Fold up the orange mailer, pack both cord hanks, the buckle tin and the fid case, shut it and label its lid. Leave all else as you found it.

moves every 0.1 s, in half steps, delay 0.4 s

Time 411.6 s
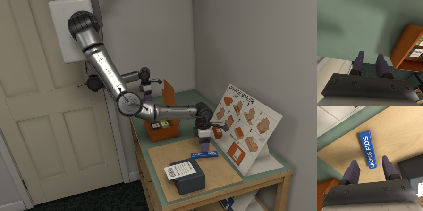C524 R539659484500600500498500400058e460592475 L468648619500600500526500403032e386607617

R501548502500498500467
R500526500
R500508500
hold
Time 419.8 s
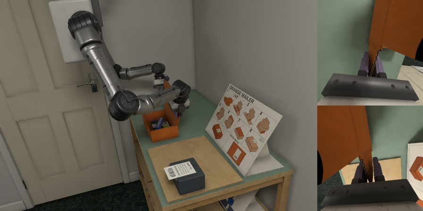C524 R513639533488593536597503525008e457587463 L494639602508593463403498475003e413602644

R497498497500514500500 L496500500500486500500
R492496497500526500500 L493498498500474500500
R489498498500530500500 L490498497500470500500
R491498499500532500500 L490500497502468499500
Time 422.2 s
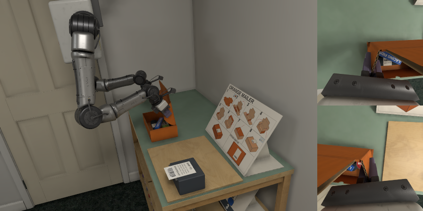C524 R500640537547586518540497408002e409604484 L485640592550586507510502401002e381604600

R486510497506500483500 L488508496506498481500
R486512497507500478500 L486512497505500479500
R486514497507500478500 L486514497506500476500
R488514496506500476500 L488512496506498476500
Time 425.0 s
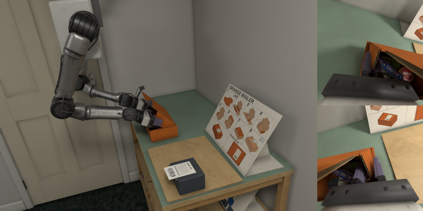C524 R486647535587544520521504402020e374595502 L477649588586544524529496404002e365601603

R535498433482484515500
R528504455465472531540e594500332
R525506465455466539540e621492341
R524508472455466540540
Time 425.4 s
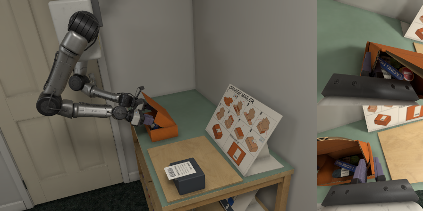C524 R480642525587545520521503402020e368589492 L477649589586544524529496404002e365601603

R527506475455466540540
R529504480454464541540
R531502486454464541540
R531500492455464540540
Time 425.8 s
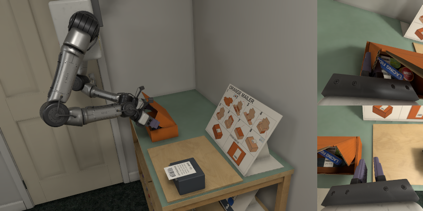C524 R486643517567571520545483412023e392588459 L477649588586544525529497404002e365601603

R533498502455464540534
R535496508455466540500
R537494512455466540500
R538490516460466541500
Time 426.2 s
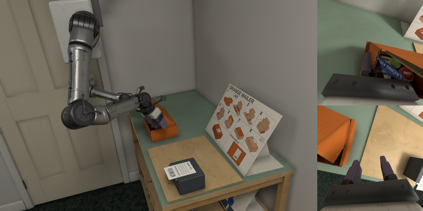C524 R492643513538592505572474436059e422586449 L477649588586545524529496404002e365601603

R548484535486468542500
R555480556513474546500
R557480571529480549500
R550480582540484549500
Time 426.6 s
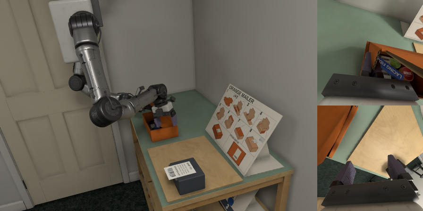C524 R500642515511597480592482466084e446589459 L477649588586545524529497404002e365601603

R531488593544484549500
R512500600544484549500e558496581
R497512604543484550500e556490579
R487518597542484548500e546490583
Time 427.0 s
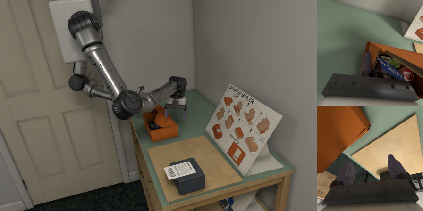C524 R511637529477597497596522483084e463590474 L477649589586545525529497404002e365601603

R473532576534488539500e521502573
R461544549523494526500e499510554
R458548520511496513500e484514525
R466540500 L500500500499500498518
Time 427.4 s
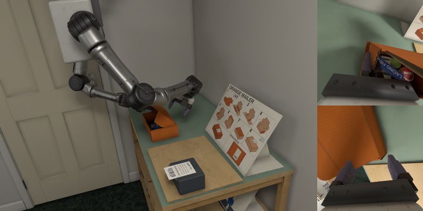C524 R511639551441578521581559509084e475589493 L477649588586545525529497404002e365601603

R481522494
hold
hold
R500502500 L502498499500500500500
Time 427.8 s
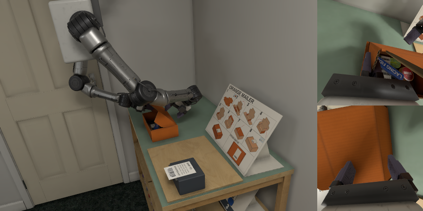C524 R503649558431567526572567519084e473591500 L477649589586544525529497404002e365601603

L499500498
L496498500
L479490495
L460480490500502500500
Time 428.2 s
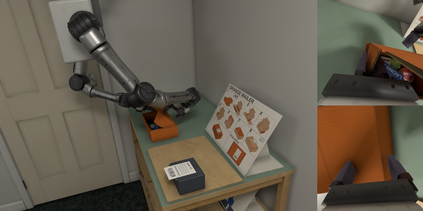C524 R503649557431567526572567518084e472592500 L477649589586544525529496404020e365601603

L439472485
R497502499 L425466482499502503500
R495506498 L415470483497502514500
R490510497 L415478490495502526500e430460496
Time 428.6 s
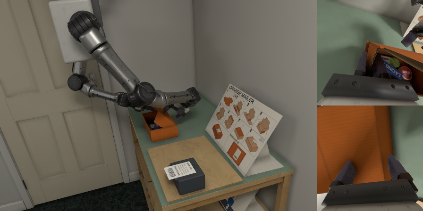C524 R503649557431567526572567518084e472592500 L473647587586544524529496404020e360600603

R493510498 L445488495497500520500e467488532
Le510520565
L503500501500500500500e532532578
Le541530579
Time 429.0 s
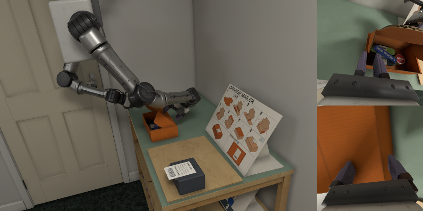C524 R502650557431567526572567518084e472592499 L455640584582554521527497404020e344592602

R497502499 Le545526575
Le551524573
R496504500 L500494494498500507540e546518553
R493508498 L491470471494502524540e525510503
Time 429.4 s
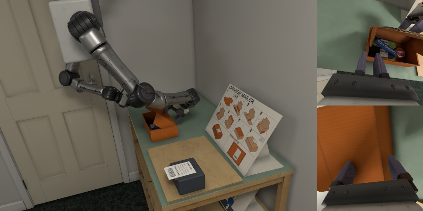C524 R502651557431567526572567518084e472592499 L453640584580556521528497404020e349597618

R489512498 L489446449493504537540e513506455
R486516497 L504436438492504541540e524510422
R488514496 L523438436493502539540e545512404
L531454430493502537532e557508395
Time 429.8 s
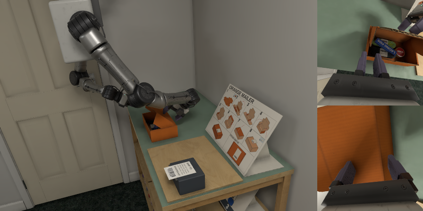C524 R502651557431567526572567518084e471592499 L452637581575563520527498404020e357600627

L531474429492502535500e563504406
L524498440493502526500e559504437
L516512458496502519500e543502462
R496502501500500500500 L507510480
